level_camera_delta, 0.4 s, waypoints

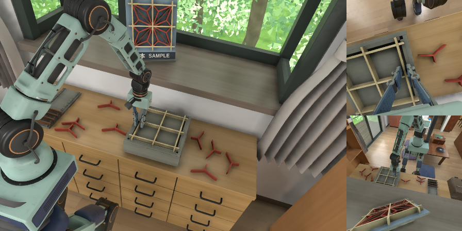R -68 825 787, 0 100 -1, -97 0 25, 18. Base. Camera 934, 8 69 72, 99 -12 0

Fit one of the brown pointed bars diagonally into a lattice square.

R477467501501508499500 B500500500
